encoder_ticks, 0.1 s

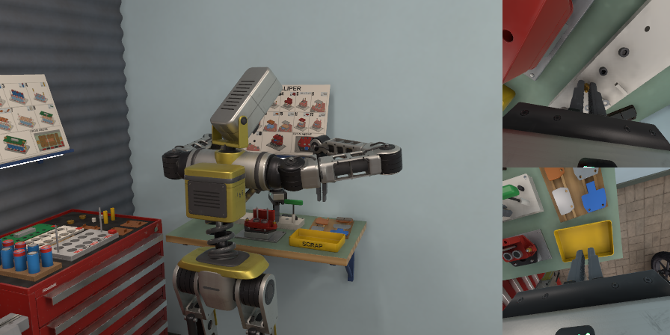R joints 113 70 -100 137 -83 89 -116, 322 -237 181, 14 1 -99, 4 -100 0, 9. L joints 96 8 -115 82 -80 67 13, 455 0 37, 0 0 -100, 84 54 0, 10. Torso joints 475. Base. Camera -1371 -723 651, 89 41 -20, 41 -91 -1
3333,2845,911,3609,1100,3057,730,9,3143,2137,742,2978,1140,2816,2197,10,475,0,0,2048

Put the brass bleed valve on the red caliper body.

3333,2845,911,3609,1100,3057,731,9,3147,2138,744,2980,1142,2819,2197,0,475,0,0,2048
